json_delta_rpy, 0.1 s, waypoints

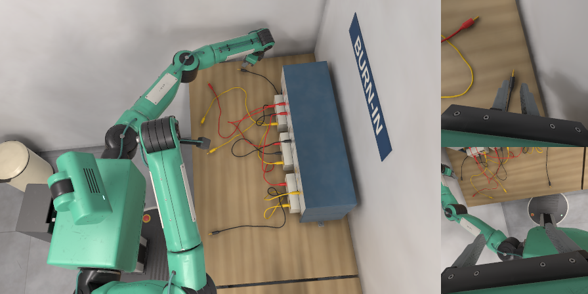R 315 147 650, -3 26 -97, 11 -96 -26, 110. L 474 821 73, -40 10 -91, 28 96 -2, 22. Base. Camera 529 -247 1611, -9 38 -92, 100 5 -8

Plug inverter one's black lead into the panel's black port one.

{"right": {"position": {"x": -1.0, "y": -0.3, "z": 0.2}}, "left": {"position": {"x": -0.6, "y": 1.5, "z": -18.5}, "rotation": {"roll": 0.8, "pitch": 0.2, "yaw": 0.8}}, "base": {"forward": 0.3, "left": 0.0, "turn_left": 0.0}}
